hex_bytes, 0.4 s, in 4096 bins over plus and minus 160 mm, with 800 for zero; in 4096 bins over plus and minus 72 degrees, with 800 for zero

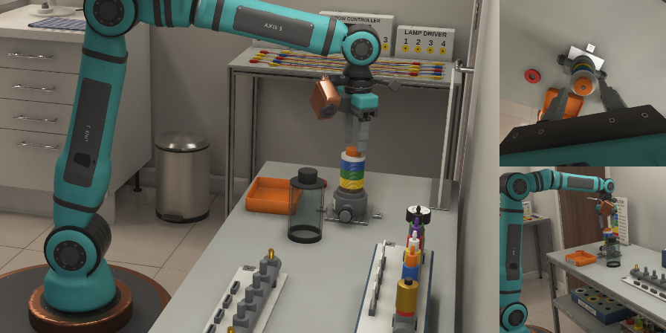R 253 590 1804, 0 100 0, 37 -1 -93, 58. Camera 767, 1 34 94, 100 -2 0

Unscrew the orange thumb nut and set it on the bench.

8047FD86C800800800792
